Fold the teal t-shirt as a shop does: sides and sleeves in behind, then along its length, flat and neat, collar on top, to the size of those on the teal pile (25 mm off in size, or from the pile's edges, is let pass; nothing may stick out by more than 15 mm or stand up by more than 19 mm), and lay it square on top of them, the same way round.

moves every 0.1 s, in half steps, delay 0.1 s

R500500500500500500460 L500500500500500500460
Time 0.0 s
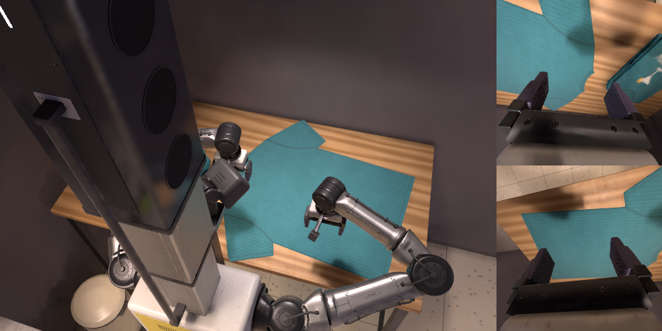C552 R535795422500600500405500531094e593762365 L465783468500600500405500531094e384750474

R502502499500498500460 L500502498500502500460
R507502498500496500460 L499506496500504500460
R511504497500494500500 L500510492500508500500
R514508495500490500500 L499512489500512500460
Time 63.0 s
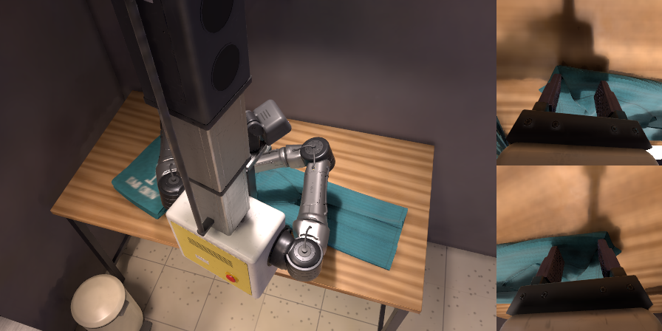C552 R461853490503600498411503546058e536780481 L486853538502600498589497454057e405791545

hold
R500502500 L500502500
R500504500 L500506500
R500506500 L500508500
R500506500 L500506500
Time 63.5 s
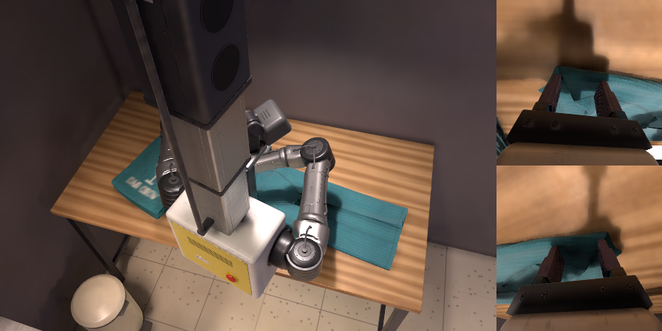C552 R461854490503600498411503546058e536780481 L486854538502600498589497454057e405792545

R500508500 L500506500
R500508500 L500506500
R500506500 L500506498
R500506500 L500506498
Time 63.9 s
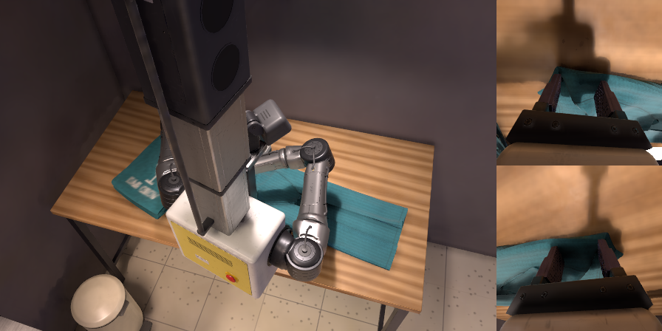C552 R461855490503600498411503546058e536781481 L485855538502600498589497454057e405792545

R500506500 L500506500
R500506500 L500506500
R500506500 L500506500
R500506498
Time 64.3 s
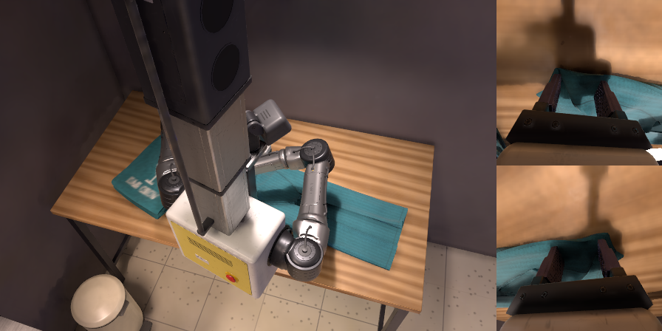C552 R461857490503600498411503546058e536782481 L486857538502600498589497454057e405793545

R500506498 L500502500
L500504500
L500506498
R500506498
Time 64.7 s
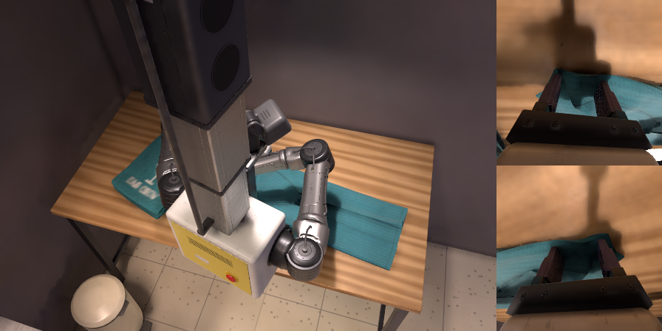C552 R461857490502600498411503546058e536783481 L486857538503600498589497454057e405793545

hold
L500506498
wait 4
R500506498500500498497 L498506500500500500497
L498504500
R500504498
hold
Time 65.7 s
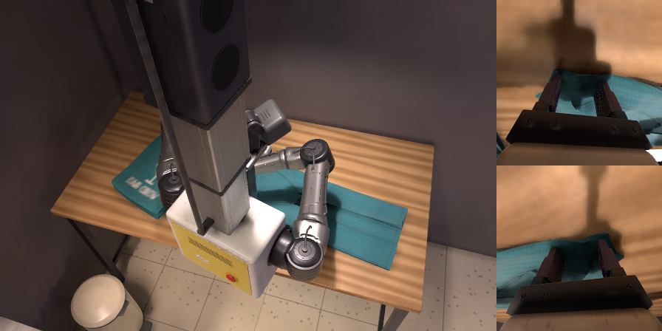C552 R461857490502600499411502546058e536783481 L486857538503600499589497454057e405793545

R500506498 L499506498500500500497
R500506498498500500497
L499504498500500500497
R503506497500500498497
